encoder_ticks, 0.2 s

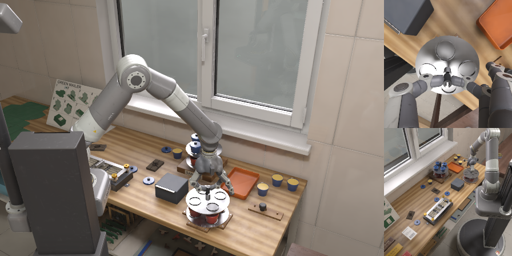R joints 83 33 11 109 -21 46 1, 203 -497 138, 0 0 -100, 18 -98 0, 11, tips 0 -20 157, 30 95 176, 0 15 159, -30 95 176. Torso joints 785. Base. Camera -1019 -420 1098, 88 -1 -48, -1 -100 0
2989,2423,2169,3285,1806,2568,2064,11,0,-20,157,30,95,176,0,15,159,-30,95,176,785,0,0,2048

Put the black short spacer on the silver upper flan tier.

2987,2428,2167,3287,1807,2558,2068,0,0,-14,154,30,95,177,0,4,154,-30,96,175,785,0,0,2048
